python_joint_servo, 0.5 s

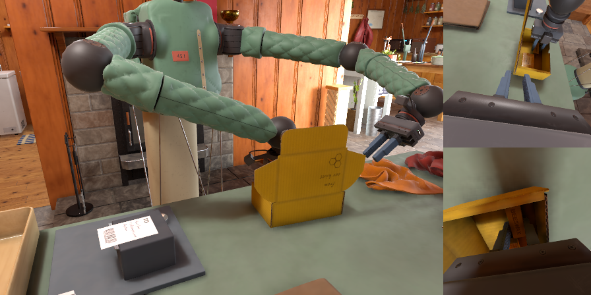R joints 86 26 -110 97 -98 69 -3, 753 -12 23, 0 0 -100, -97 23 -1, 27. L joints 81 43 -92 76 136 -67 -87, 894 195 171, -16 -75 -64, -97 23 -3, 26. Torso joints 682. Base. Camera 1364 -546 470, -82 47 -33, 50 87 -1
right.servo_j([1.497, 0.451, -1.918, 1.692, -1.706, 1.202, -0.056])
right.gripper.move(0.027)
left.servo_j([1.411, 0.754, -1.610, 1.322, 2.375, -1.176, -1.514])
left.gripper.move(0.026)
torso.move(0.682)
base.move(0.000, 0.000, 0.000)

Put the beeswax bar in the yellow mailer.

right.servo_j([1.493, 0.448, -1.919, 1.687, -1.709, 1.199, -0.058])
right.gripper.move(0.042)
